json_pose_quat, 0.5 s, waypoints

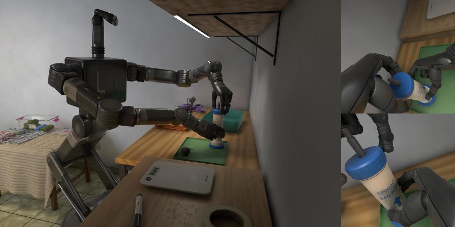R 624 200 77, 9 82 -56, 99 -11 0, 41, tips 14 17 124, 24 73 125, 6 73 125, -10 43 56, -22 42 51. L 623 210 188, -1 -1 -100, -83 55 0, 63, tips 15 -8 124, 24 -86 125, 6 -86 125, -10 -40 63, -21 -39 57. Base. Camera 1055 -818 437, -55 80 -24, 82 57 1
{"right": {"position": [0.624, 0.200, 0.077], "rotation": [0.312, -0.659, -0.589, -0.350], "gripper": 0.041, "thumb": [0.014, 0.017, 0.124], "index": [0.024, 0.073, 0.125], "middle": [0.006, 0.073, 0.125], "ring": [-0.010, 0.043, 0.056], "little": [-0.022, 0.042, 0.051]}, "left": {"position": [0.623, 0.210, 0.188], "rotation": [0.007, 0.473, -0.881, 0.003], "gripper": 0.063, "thumb": [0.015, -0.008, 0.124], "index": [0.024, -0.086, 0.125], "middle": [0.006, -0.086, 0.125], "ring": [-0.010, -0.040, 0.063], "little": [-0.021, -0.039, 0.057]}, "base": [0.000, 0.000, 0.000]}

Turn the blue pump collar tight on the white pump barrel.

{"right": {"rotation": [0.315, -0.658, -0.588, -0.348], "gripper": 0.026, "thumb": [0.016, 0.050, 0.115], "index": [0.021, 0.056, 0.120], "middle": [0.005, 0.058, 0.121], "little": [-0.021, 0.041, 0.052]}, "left": {"position": [0.623, 0.208, 0.188], "rotation": [0.002, 0.872, -0.489, 0.009], "gripper": 0.056, "thumb": [0.015, -0.013, 0.124], "index": [0.024, -0.081, 0.125], "middle": [0.006, -0.080, 0.125], "ring": [-0.010, -0.040, 0.067], "little": [-0.021, -0.039, 0.059]}, "base": [0.000, 0.001, 0.000]}
